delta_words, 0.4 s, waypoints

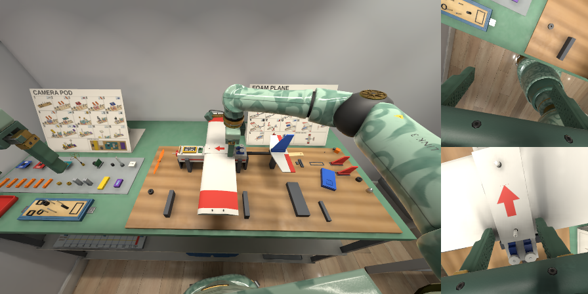R 38 424 405, -3 100 0, 2 0 100, 60. L -379 235 165, 0 100 0, 99 0 14, 110. Base. Head -8 46. Camera 565, 0 72 69, 100 0 0

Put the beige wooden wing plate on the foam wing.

R right 117 up 75 away 27 ccw 2 tipright 1 L right 0
